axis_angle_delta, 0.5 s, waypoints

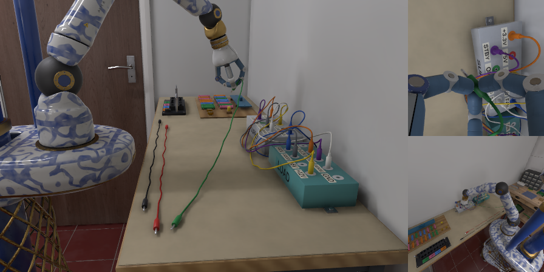R 560 264 1026, 36 8 -93, 75 -62 24, 9, tips 0 -12 131, 12 5 132, -12 5 132. Base. Camera 361 -862 1215, 8 95 -31, 100 -8 0

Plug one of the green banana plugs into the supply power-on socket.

position: 9.0 -4.5 -4.1; rotation: -0.52 -0.41 0.75 34.3; gripper: 0.0; thumb: 0.0 0.0 0.0; index: -0.9 -0.2 -0.6; middle: 0.9 -0.1 -0.6
base: 0.0 0.0 0.0
